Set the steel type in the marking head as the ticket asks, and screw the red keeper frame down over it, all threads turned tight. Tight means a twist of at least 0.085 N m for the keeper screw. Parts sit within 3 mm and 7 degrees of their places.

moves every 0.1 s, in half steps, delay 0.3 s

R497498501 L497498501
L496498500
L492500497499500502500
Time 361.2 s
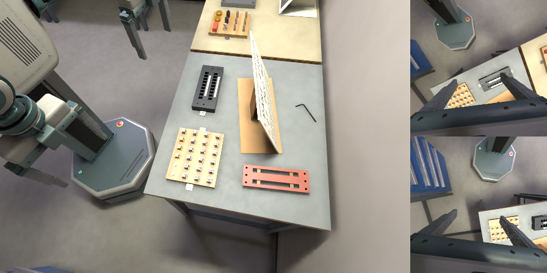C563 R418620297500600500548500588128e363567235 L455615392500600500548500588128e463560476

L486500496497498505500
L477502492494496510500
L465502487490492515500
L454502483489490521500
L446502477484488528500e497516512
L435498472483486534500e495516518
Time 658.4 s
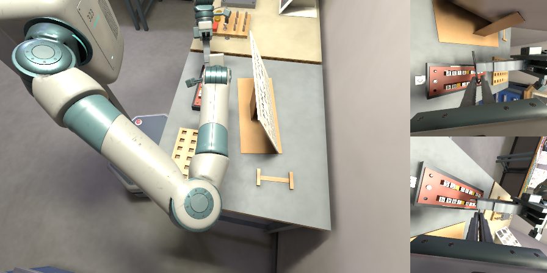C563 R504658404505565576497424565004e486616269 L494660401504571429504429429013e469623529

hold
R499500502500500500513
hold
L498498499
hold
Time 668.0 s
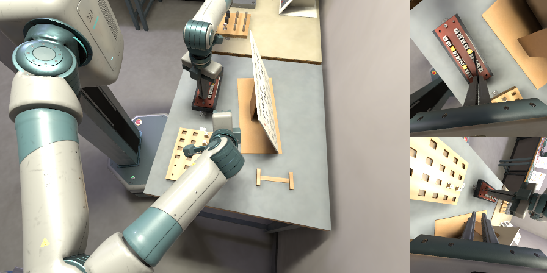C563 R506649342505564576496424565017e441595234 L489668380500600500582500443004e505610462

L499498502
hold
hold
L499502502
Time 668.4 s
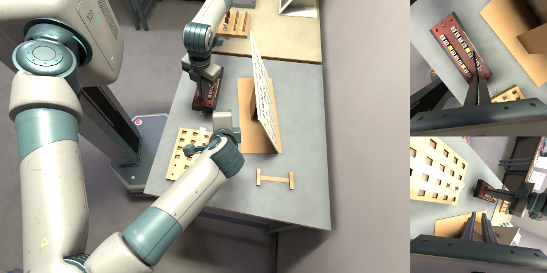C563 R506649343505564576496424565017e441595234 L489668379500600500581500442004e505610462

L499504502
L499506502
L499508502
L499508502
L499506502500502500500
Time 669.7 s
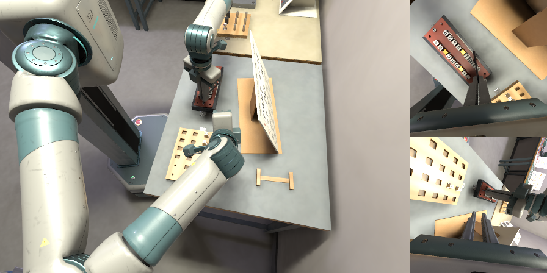C563 R506649342505564576496424565017e441595234 L490670378500600500571500429004e505610462

L499500502500532500500
hold
hold
hold
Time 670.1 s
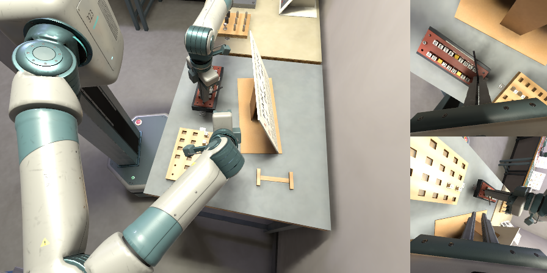C563 R506649342505564576496424565017e441595234 L490670378500600500552500414004e506609461

hold
hold
L499498502501510498500
L499498502501520498500
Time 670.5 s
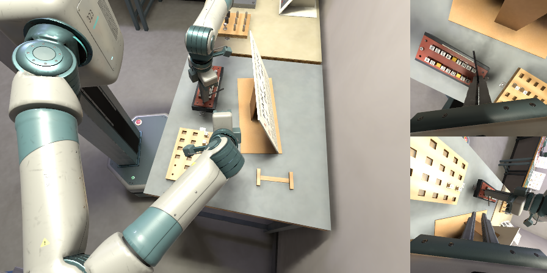C563 R506649342505564576496424565017e441595234 L490670378500600500545500411004e506608461

L499498502501526498500
L499498502500528500500
L499498502500522500500
hold
hold
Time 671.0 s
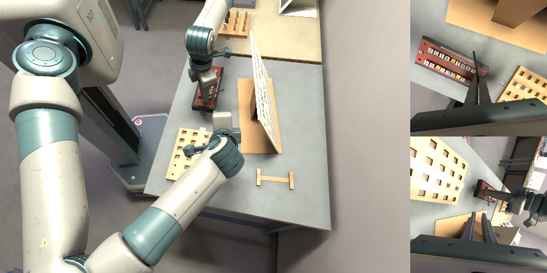C563 R506649342505564576496424565017e441595234 L490670378500600500539500408004e506608461

hold
hold
L498496503501492498500
L498494503501484498500
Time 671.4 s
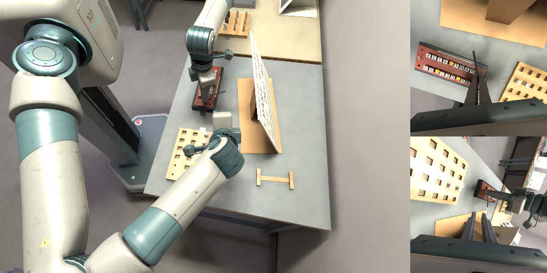C563 R506649342505564576496424565017e441595234 L490670378499600500531500405004e506607461

L498486503501480498500
L498478503498482499500
L497472505493490500500
L494468506484500499500
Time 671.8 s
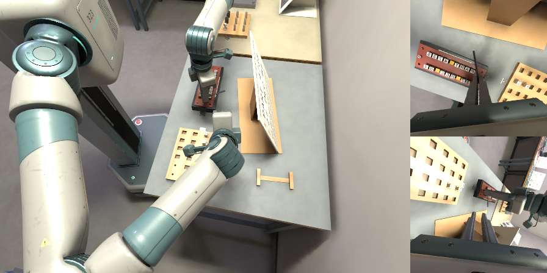C563 R506649342505564576496424565017e441595234 L490670378500600500535500406004e506607461

L490468515475508498500
R497498505498500499513 L489468524467514496500
R495498526 L490472534463518495500
R494498551 L491478540461518494500
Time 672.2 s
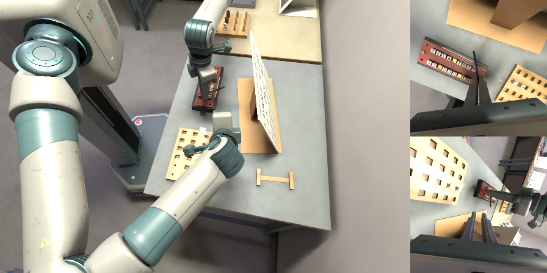C563 R506649342505564576496424565017e441595234 L490666378500600495539496408004e506606463

R493498586e560516524 L495482544461518494500
R491498611 L499486547460518491500
R489498628 L503490547460518491500
R489500636 L506492546460518489500
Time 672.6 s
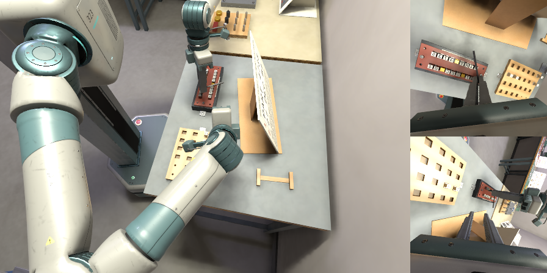C563 R506649347505565576496424565030e443596235 L489662383502597476530477408004e503609479

R488502637 L510492544460516489500
R488502637 L511492545460516489500
R489506636e611532586 L514492545460516489500
R489510633 L516492546461514487500
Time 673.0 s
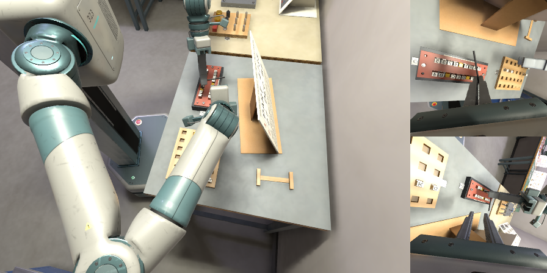C563 R505649366505565576496424565030e456600241 L490661390502590456520456412004e494615501

R491514618 L516492541465512487500
R494520598 L513494535470510488500
R497530579 L510494521
R498536565 L505496510
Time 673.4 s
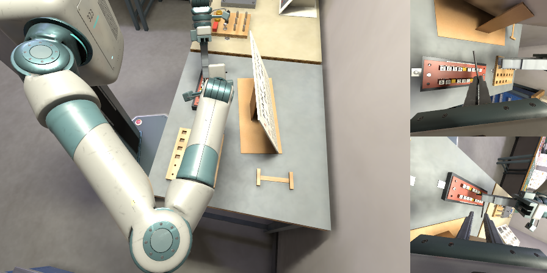C563 R504650387505565576496424565030e473605253 L492660397503578437510438423004e480620520

R500536552
R500530538
R499518523
hold
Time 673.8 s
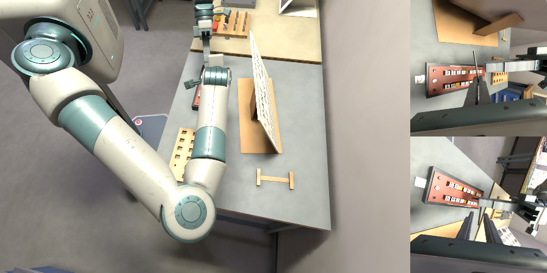C563 R504655400505565576496424565030e483611264 L494659401504571429504429429004e470621529

hold
hold
hold
hold
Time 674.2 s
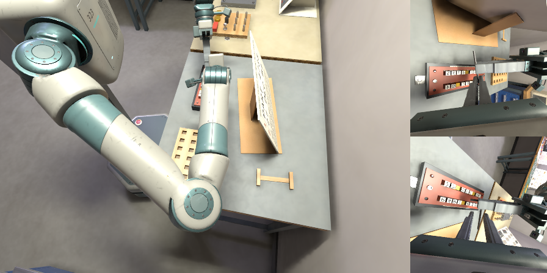C563 R504658404505565576496424565030e486615269 L494659401504571429504429429004e470621530

hold
R499498497 L497500498
hold
hold
L497498498
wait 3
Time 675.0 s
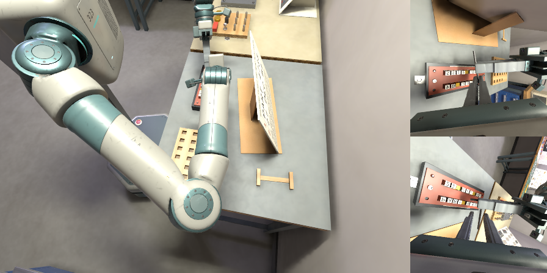C563 R504658403505565576496424565030e486615269 L494660400504571429504429429004e470621529

R496496502500500500492
R497494505500500500484
hold
hold
R498496503
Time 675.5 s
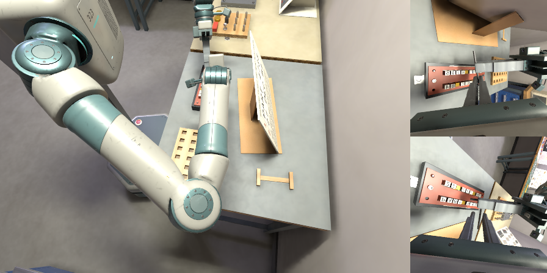C563 R504658403505565576496424565014e486615269 L494659400504571429504429429004e470621529

R497496501500500500486
hold
hold
hold
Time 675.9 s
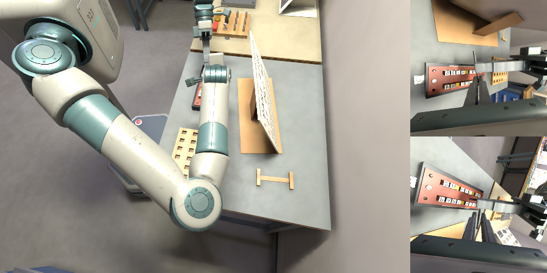C563 R504658404505565576496424565005e486615269 L494659400504571429504429429004e470621529

hold
hold
L498500499499500497513
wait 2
L497498501500500500500
L498488511
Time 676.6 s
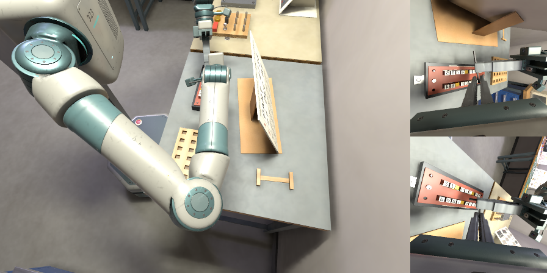C563 R504658404505565576496424565005e486615269 L494659400503571429504429429017e470621529

L496470528
R498488496499502502500 L495454544500500500540
R498466489495504504500 L494444553500500500540
R499436480492510509500e513446494 L495442556500500500540
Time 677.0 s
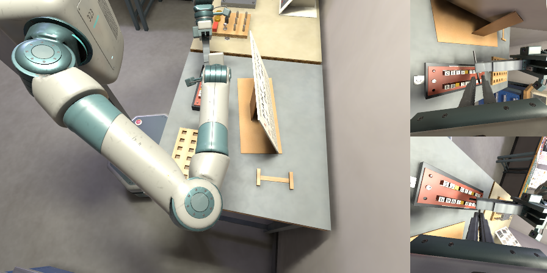C563 R504658404505565576496424565005e486615269 L494659400504570429504429430017e469621530

R502406471486516515500 L495442556500500500510
R509384463482520517500 L494442558
R515372462478520519500 L494440558
R522368462478522519500 L494442558
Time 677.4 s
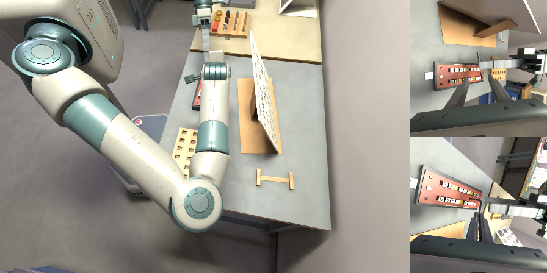C563 R504654403505566575499425567005e487612269 L493652408504571429504429430059e465615536

R531368463478522519500e525388513 L495442556
R544372461479524518500e520390517 L494452546e467462529
R555376462479524518500e518396521 Le479474518
R572388461480526516500e516406527 L497482512
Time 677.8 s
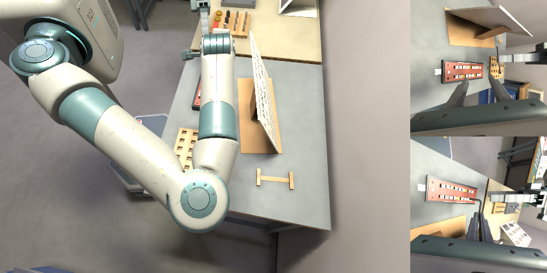C563 R506635397506574567514433573005e491597269 L493643417504570429504429430060e459608543

R590406463480526516500
R607432462479528515500
R624462463480528513500
R628496463478528512500
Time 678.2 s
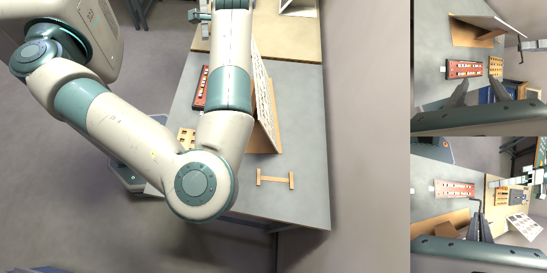C563 R515616391506582557530444577005e494580271 L492637423504570429504429430060e455603546

R629528466479528510500
R626554467480530509500
R620572468480530509500e532512554
R612586470479530508500e531514555
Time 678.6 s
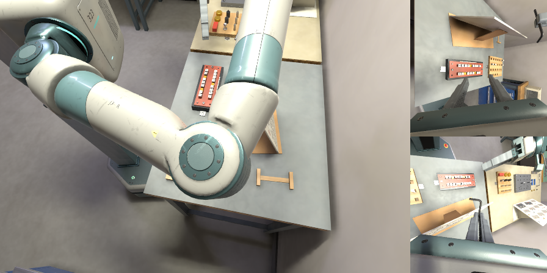C563 R533608385506588547545456577005e498572278 L493637423504570429504429430060e455603547

R607596471479530508500
R601604472478530505500
R595610473479530503500
R591614473479532503500
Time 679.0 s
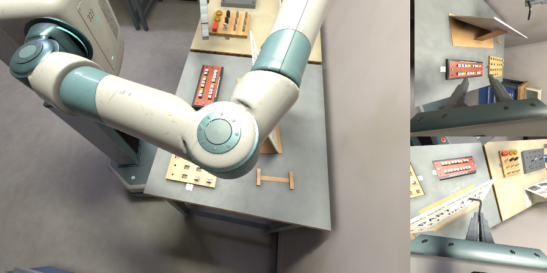C563 R552618380507593536560467573005e502573286 L493637423504570429504429430060e455603547

R587618472479532503500
R581620473480532501500
R578624474478530500500
R574624474479530499500
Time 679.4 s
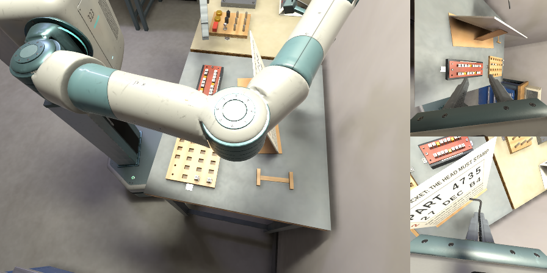C563 R567634376508597524572478566005e507577295 L493637423504570429504429430060e455603547

R571626474479530499500
R567628474479532499500
R564630474479532496500
R553624477479528496500
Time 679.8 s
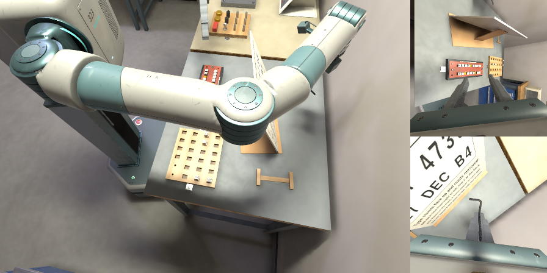C563 R580652372508599512583486554005e511584306 L493637423504570429504429430060e455603547

R541608481483524496500
R525584487488516497500
R513560491493510496500 L497498498
R503540495
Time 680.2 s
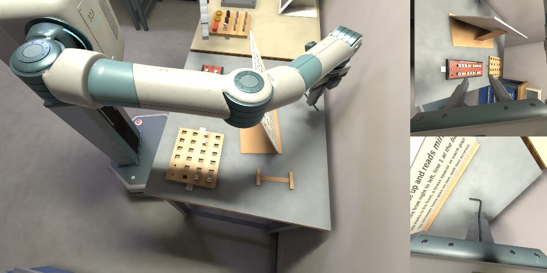C563 R591672369509600500591492541005e514593321 L493637423504570429504429430060e455603547

R498524496
R497514498
hold
hold
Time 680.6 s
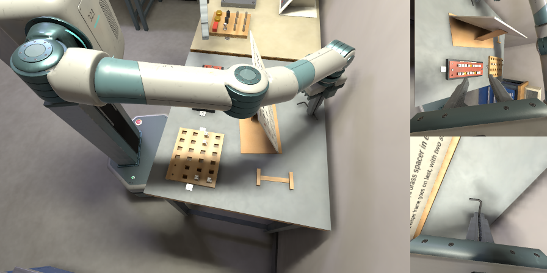C563 R594683367510599494594493534005e514599329 L492637423504570429504429430060e455603547

R498500499500500500516
hold
hold
R497502498
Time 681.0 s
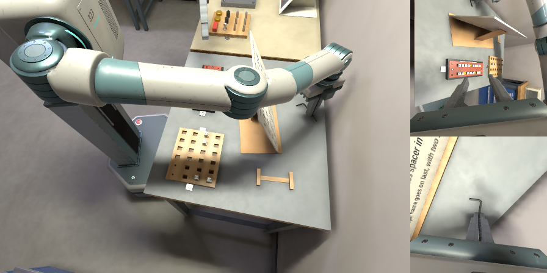C563 R594685367511599494594492534005e514600329 L492637423504570429504429430060e455603547

R497500498500500500505
R497488498
R495474497500500500540
R492452497501500498540
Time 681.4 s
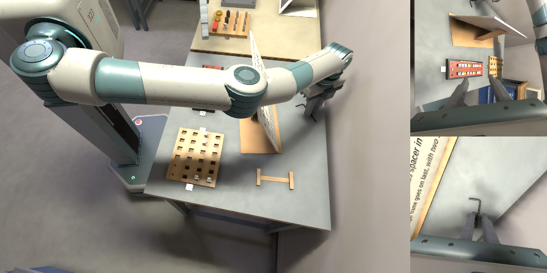C563 R594684367510599494594492534021e514600330 L492637423504570429504429430060e455603547

R487432499501500498515
R466408497
R447390494
R423380494
